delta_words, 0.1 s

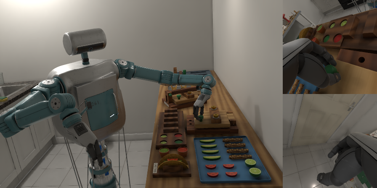R -205 458 746, 13 99 10, 55 1 -84, 29, tips 15 17 124, 15 77 125, 6 43 74. L 280 640 1397, 1 100 -1, 69 0 73, 21, tips 17 -30 124, 24 -62 125, 6 -69 125. Base. Camera 734, -3 31 95, 99 11 0

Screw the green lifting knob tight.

R down 1 tipaway 0 close 1t500500500m500500500 L left 1 near 2 cw 19 close 15t497491498i499502499m500505498 B500500500
